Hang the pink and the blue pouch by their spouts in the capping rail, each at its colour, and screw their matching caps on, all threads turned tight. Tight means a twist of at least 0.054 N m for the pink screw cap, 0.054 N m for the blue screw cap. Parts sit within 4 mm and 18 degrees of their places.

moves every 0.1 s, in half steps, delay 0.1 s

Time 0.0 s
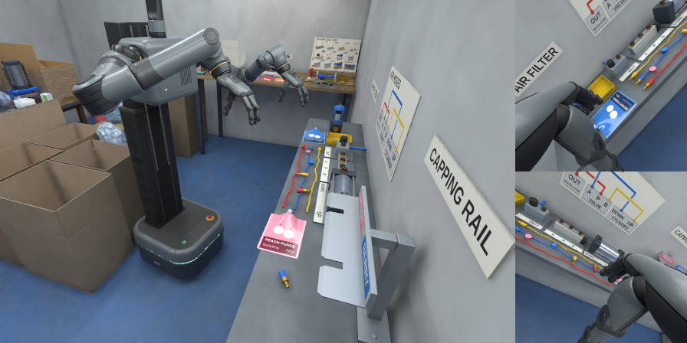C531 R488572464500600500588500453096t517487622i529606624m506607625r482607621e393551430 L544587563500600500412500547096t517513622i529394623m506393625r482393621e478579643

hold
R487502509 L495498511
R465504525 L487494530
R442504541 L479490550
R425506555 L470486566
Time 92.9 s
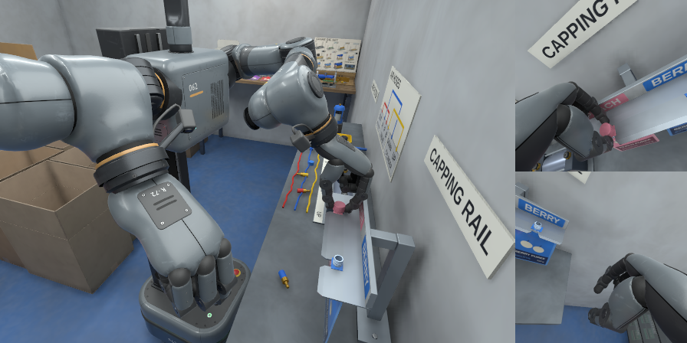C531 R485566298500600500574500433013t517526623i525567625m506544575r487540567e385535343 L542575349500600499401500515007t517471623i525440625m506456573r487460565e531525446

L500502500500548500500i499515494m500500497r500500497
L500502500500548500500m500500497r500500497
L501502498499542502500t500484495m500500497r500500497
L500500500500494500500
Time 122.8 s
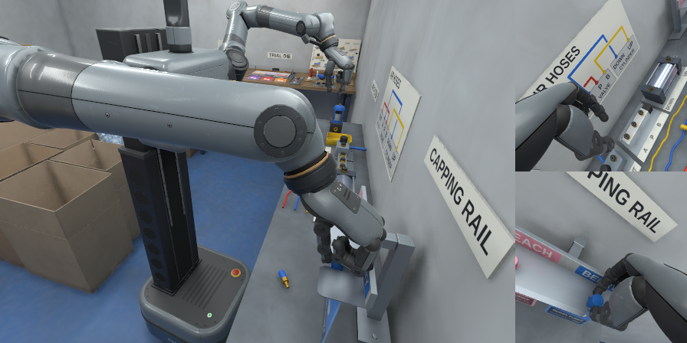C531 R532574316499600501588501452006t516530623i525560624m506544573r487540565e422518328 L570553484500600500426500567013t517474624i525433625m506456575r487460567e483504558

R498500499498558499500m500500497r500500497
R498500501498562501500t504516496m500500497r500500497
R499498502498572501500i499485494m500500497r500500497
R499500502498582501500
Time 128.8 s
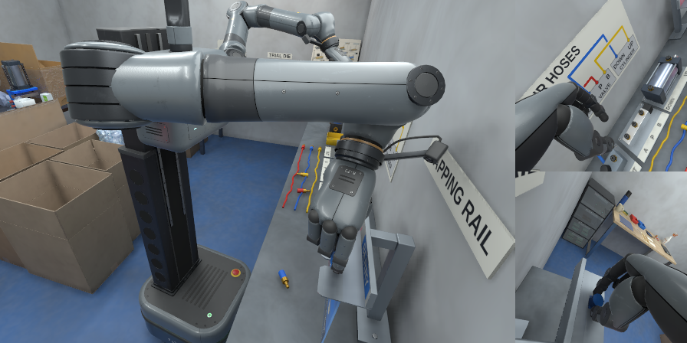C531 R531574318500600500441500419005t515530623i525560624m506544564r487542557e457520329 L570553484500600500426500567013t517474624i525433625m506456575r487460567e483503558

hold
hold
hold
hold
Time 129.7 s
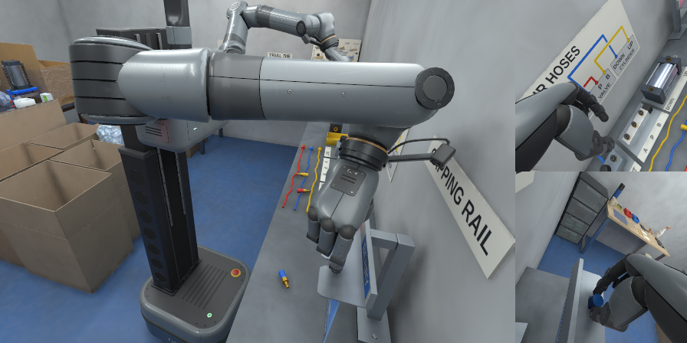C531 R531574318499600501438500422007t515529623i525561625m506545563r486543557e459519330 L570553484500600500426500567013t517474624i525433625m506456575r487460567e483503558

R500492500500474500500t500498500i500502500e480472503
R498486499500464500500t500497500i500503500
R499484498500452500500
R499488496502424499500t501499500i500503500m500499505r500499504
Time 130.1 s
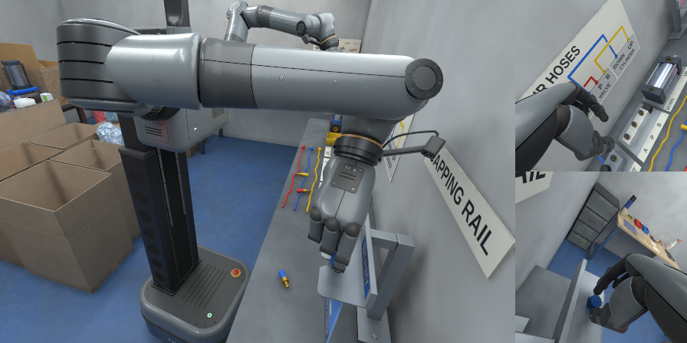C531 R531572318499600500457500410012t515526623i525564625m506545563r486543557e453514330 L570553485500600500426500567013t517474624i525433625m506456575r487460567e483503558

R499492496502400499500t501499500i500503500m500500506r500498506
R499496496502390499500m500500506r500497507
R499498498502390501500m500500506r500499505
R501498498500388500500m500500505r500500504
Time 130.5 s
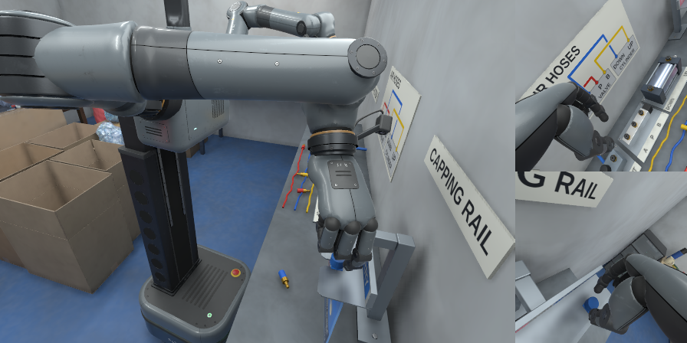C531 R531571317499600501528501404014t516525623i525567625m506545569r487540563e433515327 L570553484500600500426500567013t517474624i525433625m506456575r487460567e483504558

R502500499502390499500m500499504
R502504499502402499500r500500502
R501510496502422499500
R501514496502450499500m500500501
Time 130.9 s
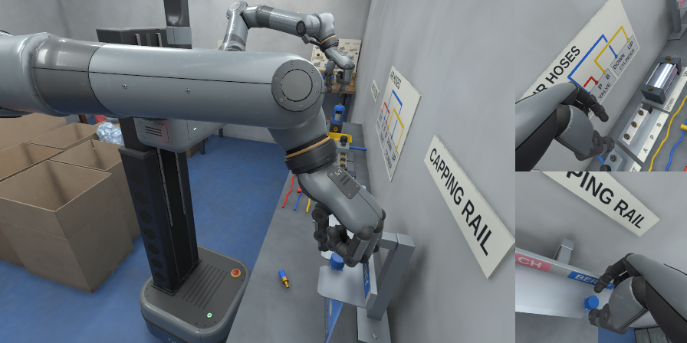C531 R531571317498600500583501444014t516525623i525568625m506544574r487540566e423517328 L570553484500600500426500567013t517474624i525433625m506456575r487460567e483504558

R503518497501472496500
R502512501501488498500
Rt501500501
Ri500503501
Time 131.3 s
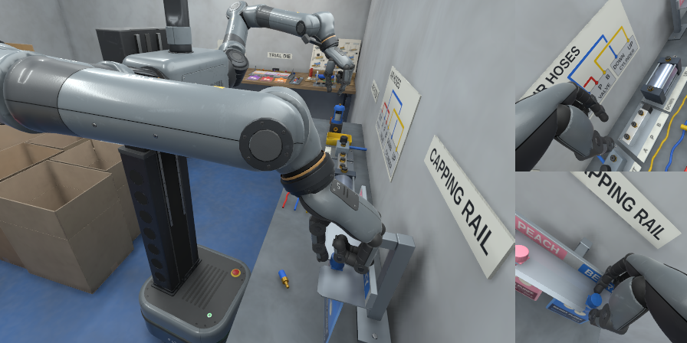C531 R531573317500600500594500467013t516525623i525566624m506544575r487540567e420519328 L570553484500600500426500567013t517474624i525433625m506456575r487460567e483503558

hold
R502502499t500503500i500500501
R504504499502506501500t500506500i500495500
R507504498502510501500t500506500i500494500
R505504497500508500500t500506500i499494500
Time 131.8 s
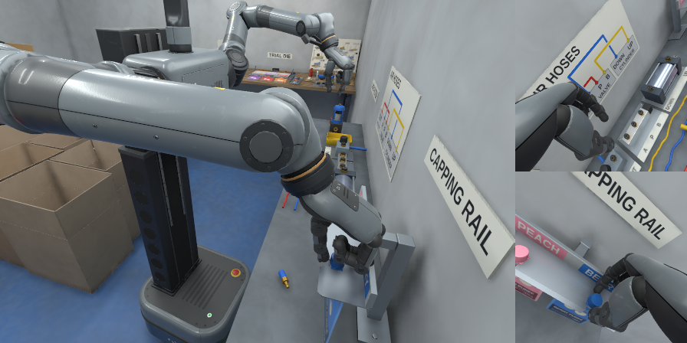C531 R531574317500600500594500465010t517527624i525565625m506544575r487540567e421519327 L570553484500600500426500567013t517474624i525433625m506456575r487460567e483503558

R501502498500508500500t500504499i500498499
R500502500500514500500t501511497i499493497m500500498r500500498
R500502500500522500500t502517495i499487495m500500497r500500497
R500502500500536500500t503518494i499485494
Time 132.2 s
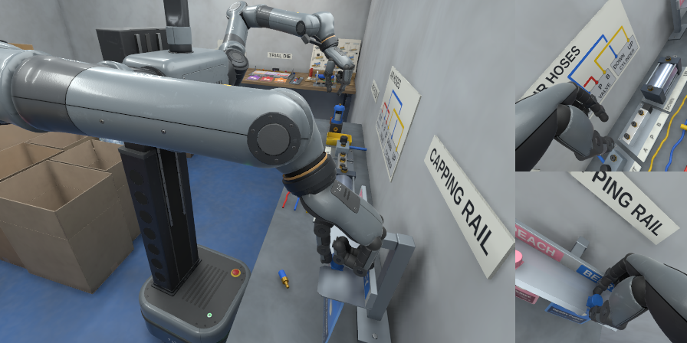C531 R532574316500600501590500456006t516530624i525561625m506544574r487540566e422518327 L570553485500600500426500567013t517474624i525433625m506456575r487460567e483503558

R498500499500548500500t503518494m500500497r500500497
R498500499498554501500t504517495i499485495m500500497r500500497
R500500500498552501500m500500497
R500500500500546500500m500500497r500500497
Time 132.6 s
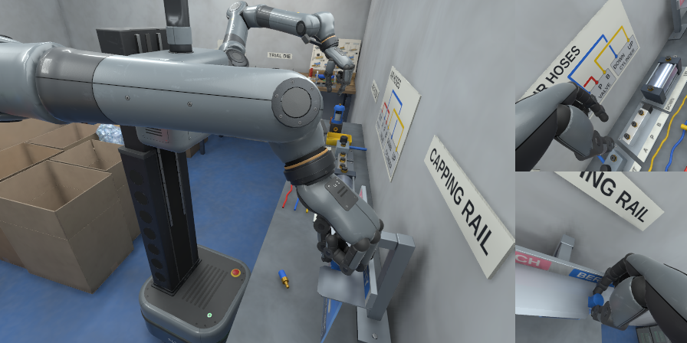C531 R531574317500600501573501432004t514532623i525561624m506544571r487540562e425518327 L570553485500600500426500567013t517474624i525433625m506456575r487460567e483503558

R500500500500536500500
R500500500500520500500t506516495i499485494m500500497r500501497
hold
Rm500500497r500501498
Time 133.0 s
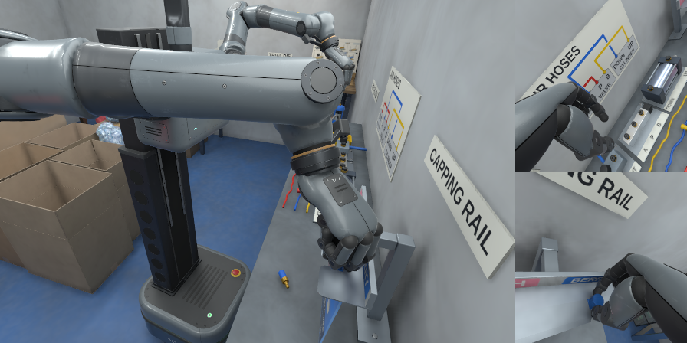C531 R531574317500600501552501415004t514531623i525560625m506544567r487541559e429517327 L570553484500600500426500567013t517474624i525433625m506456575r487460567e483503558

R498500499500500500500
hold
R501500498m500501498r500501499
hold
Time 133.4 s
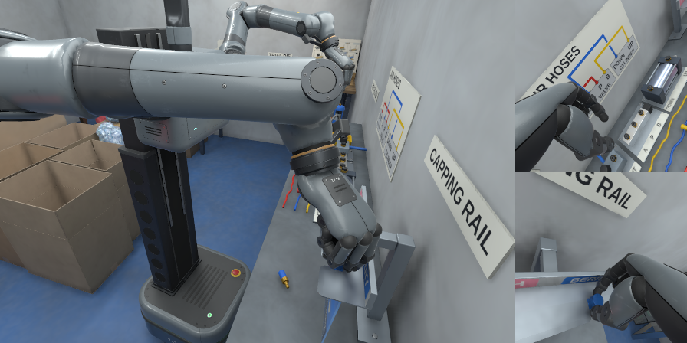C531 R531574317500600501552501415005t515531623i525560625m506544565r487542557e429517327 L570553484500600500426500567013t517474624i525433625m506456575r487460567e483503558

hold
hold
hold
R500500500500502500500
R500500500498510499500t507517495i499484494
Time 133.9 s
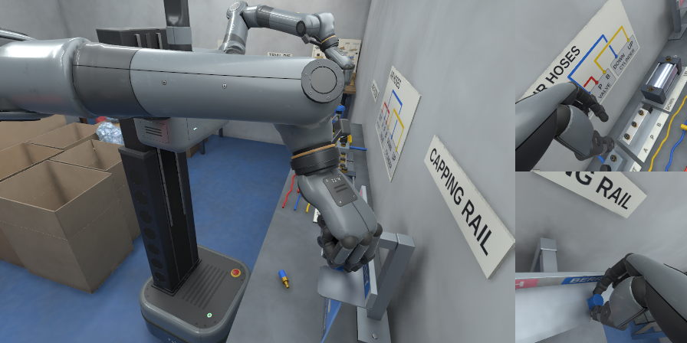C531 R531574317500600501552501415005t515531623i525560625m506545563r486542556e429517327 L570553484500600500426500567013t517474624i525433625m506456575r487460567e483503558

R499500502498522501500
R499500502498534501500
R499500502498544499500
R499500502498548499500
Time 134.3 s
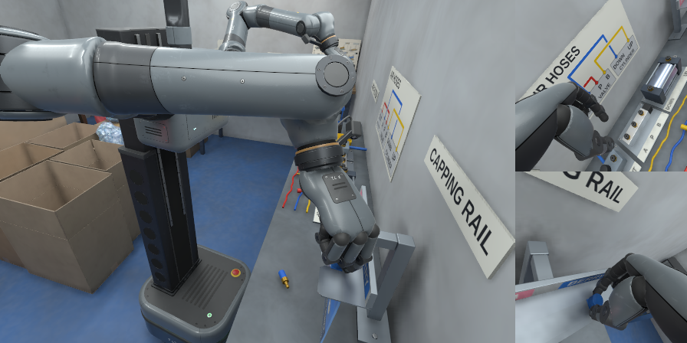C531 R531574317500600500535500406006t517531623i525560625m506545563r486542556e433517327 L570553484500600500426500567013t517474624i525433625m506456575r487460567e483503558

R499500502500548500500
R499500502500548500500
R499500502500548500500
R499500502500548500500
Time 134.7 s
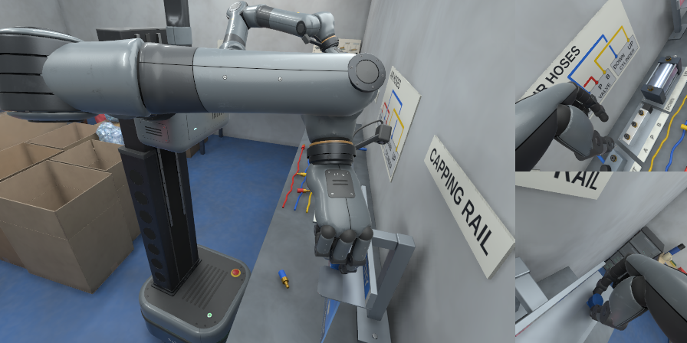C531 R531574317500600500499500400005t516531623i525560625m506545563r486542556e442517327 L570553484500600500426500567013t517474624i525433625m506456575r487460567e483503558

R498500501500546500500
R498500501498536499500
R498500501498524501500
R498500501499516502500
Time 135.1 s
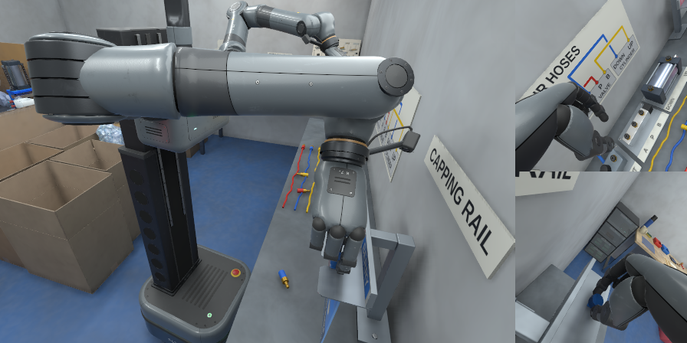C531 R531574317500600499468499405005t515531623i525560625m506545563r486542556e451518328 L570553484500600500426500567013t517474624i525433625m506456575r487460567e483503558

R498500499500496500500
hold
hold
hold
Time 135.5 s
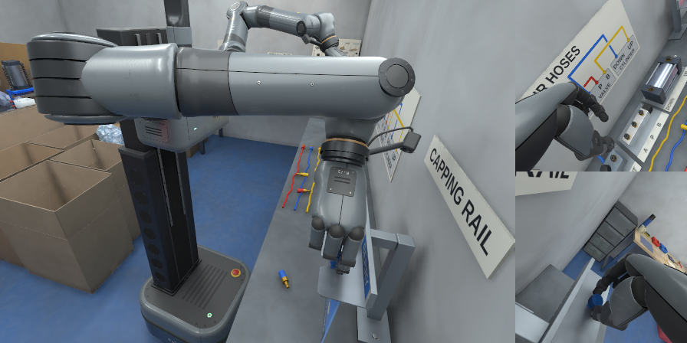C531 R530574317500600499470499405005t515531623i525560625m506545563r486542556e450518328 L570553484500600500426500567013t517474624i525433625m506456575r487460567e483503558

hold
hold
R500498500500504500500
R500500500502518501500t508518494i499484493
R500500500502530501500
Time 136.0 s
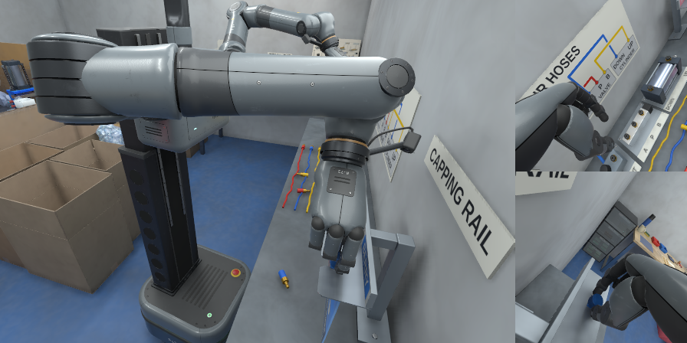C531 R531574317500600499469499405005t515531623i525560625m506545563r486542556e451518328 L570553484500600500426500567013t517474624i525433625m506456575r487460567e483503558

R499500502500534500500
R499498502500532500500
R500498500501520498500
hold
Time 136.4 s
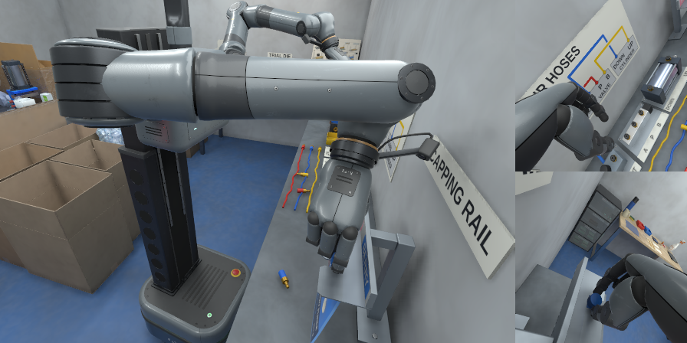C531 R530574318500600500449500414004t516532623i525560624m506545563r486542556e456519329 L570553484500600500426500567013t517474624i525433625m506456575r487460567e483503558

hold
hold
R502500499
hold
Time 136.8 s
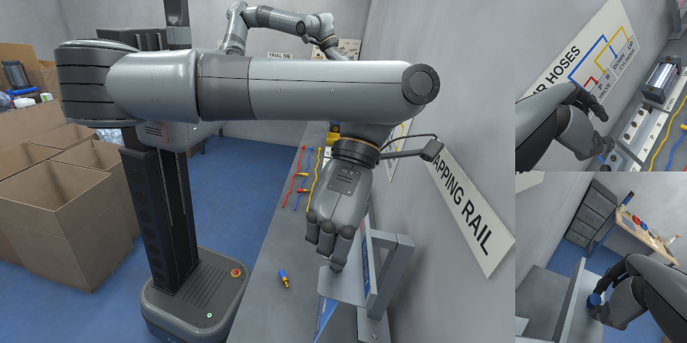C531 R530574318500600500446501416004t516532623i525560624m506545563r486542556e456520329 L570553484500600500426500567013t517474624i525433625m506456575r487460567e483503558

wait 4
Rt508517495i499485494
R502498499t504508498i499493498
Rt500499500i500501500e503492503
R502498499
R502498501500500500500t500499500i500501500e503488505
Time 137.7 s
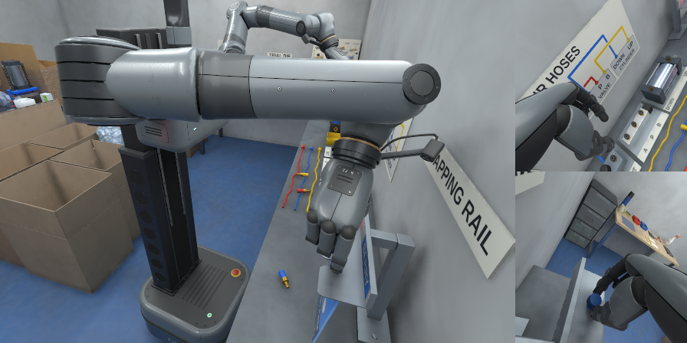C531 R530574318500600500446500416006t515530623i525561625m506545563r486542556e456519329 L570553484500600500426500567013t517474624i525433625m506456575r487460567e483503558

Rt501498500i500501500
R500498500t501497500i500503500
R500494500t502490500i501510500m500499505r500499504
R498486499t502492500m500500506r500499505
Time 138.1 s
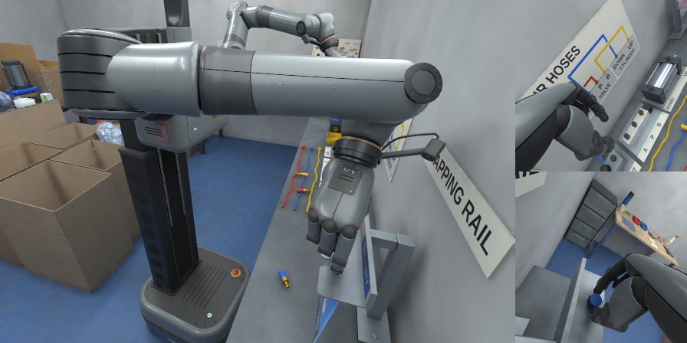C531 R531574318500600500446500416010t515527623i525564625m506545563r486542557e457517330 L570553484500600500426500567013t517474624i525433625m506456575r487460567e483504558

R494472500m500500506r500499505e493480504
R486458504i500502500m500500506r500499506e486468506
R467444511m500500505r500499505e469456507
R447436517m500500505e450452506
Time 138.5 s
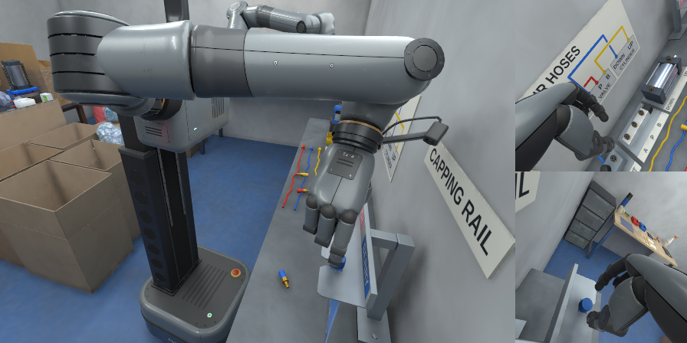C531 R528567318500600500446500416021t517520623i526572625m506544571r487541564e455514331 L570553484500600500426500567013t517474624i525433625m506456575r487460567e483503558

R432438519r500500502e436456506
R427448520e432470503
R434460518e442486499
R450472514e454494499
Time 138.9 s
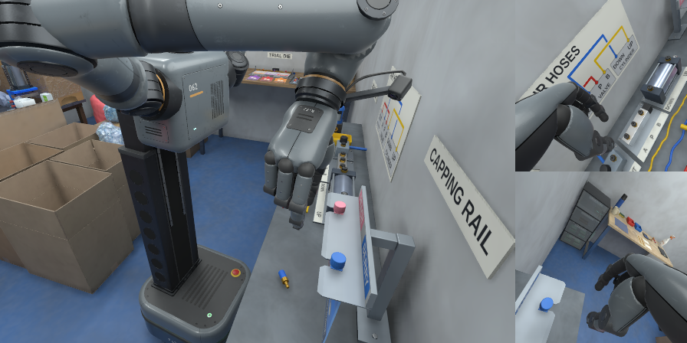C531 R514555323501600500446501416022t517520623i526572625m506544575r487540567e442505332 L570553484500600500426500567013t517474624i525433625m506456575r487460567e483504558

R472486508
hold
hold
hold
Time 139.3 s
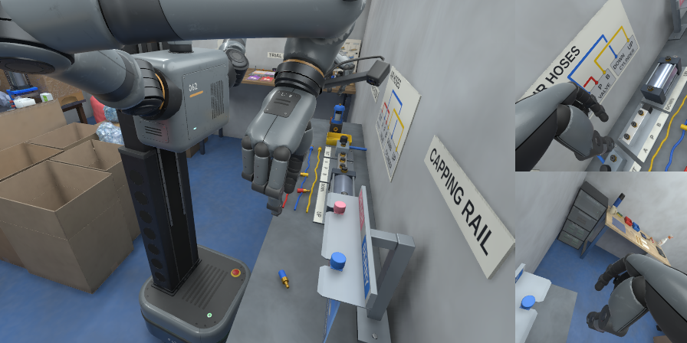C531 R509552324501600500446500416022t517520623i526572625m506544575r487540567e435504332 L570553484500600500426500567013t517474624i525433625m506456575r487460567e483503558

hold
hold
hold
hold
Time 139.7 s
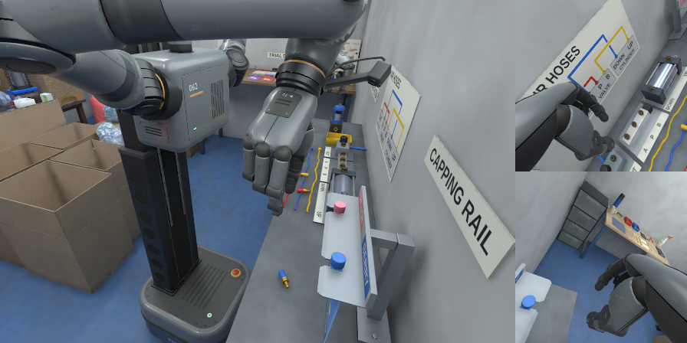C531 R509552324500600500446500416022t517520623i526572625m506544575r487540567e435504332 L570553484500600500426500567013t517474624i525433625m506456575r487460567e483503558

hold
hold
hold
hold
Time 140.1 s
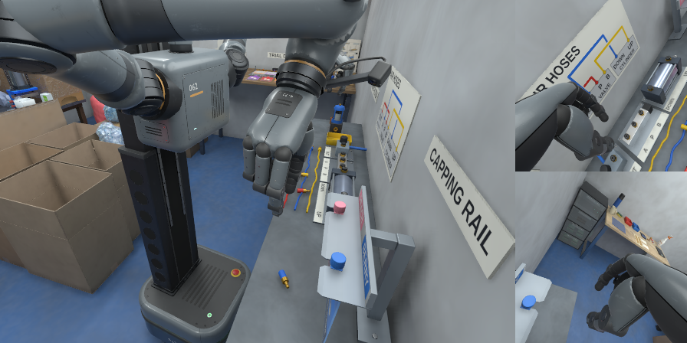C531 R509552324500600500446500416022t517520623i526572625m506544575r487540567e435504332 L570553484500600500426500567013t517474624i525433625m506456575r487460567e483503558

done
